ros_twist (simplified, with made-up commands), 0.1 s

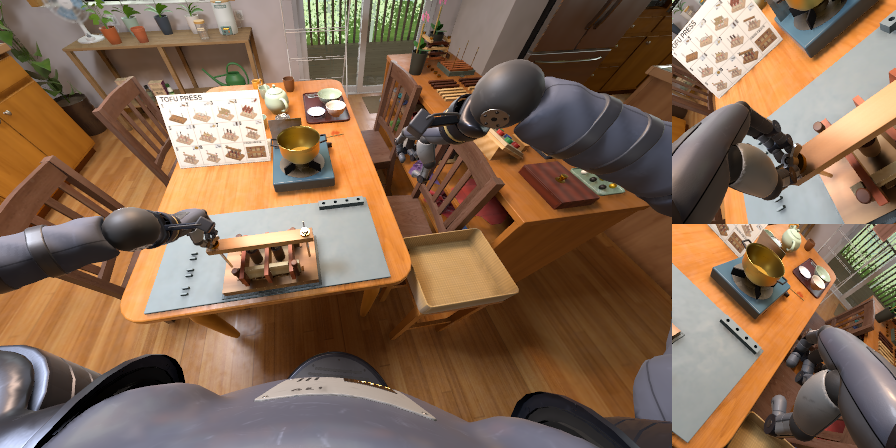R 518 -119 379, 0 0 -100, 90 43 0, 22, tips 17 21 106, 17 73 108, 6 44 74, -10 40 66, -21 39 60. L 412 365 200, -1 0 -100, -98 -18 1, 8, tips 16 -32 124, 23 -56 126, 6 -56 126, -10 -43 56, -22 -42 51. Base. Camera 123 6 702, 59 5 -80, 8 -100 0

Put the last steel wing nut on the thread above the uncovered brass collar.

right_twist: {linear: {x: 0.000, y: 0.000, z: 0.000}, angular: {x: 0.00, y: 0.00, z: 0.00}}
right_gripper: {position: 0.022}
right_thumb: {thumb_x: 0.000, thumb_y: 0.000, thumb_z: 0.000}
right_index: {index_x: 0.000, index_y: 0.000, index_z: 0.000}
right_middle: {middle_x: 0.000, middle_y: 0.000, middle_z: 0.000}
right_ring: {ring_x: 0.000, ring_y: 0.000, ring_z: 0.000}
right_little: {little_x: 0.000, little_y: 0.000, little_z: 0.000}
left_twist: {linear: {x: 0.000, y: 0.000, z: 0.000}, angular: {x: 0.02, y: 0.01, z: -1.30}}
left_gripper: {position: 0.000}
left_thumb: {thumb_x: 0.000, thumb_y: 0.000, thumb_z: 0.000}
left_index: {index_x: 0.000, index_y: 0.000, index_z: 0.000}
left_middle: {middle_x: 0.000, middle_y: 0.000, middle_z: 0.000}
left_ring: {ring_x: 0.000, ring_y: 0.000, ring_z: 0.000}
left_little: {little_x: 0.000, little_y: 0.000, little_z: 0.000}
cmd_vel: {linear: {x: 0.000, y: 0.000}, angular: {z: 0.00}}
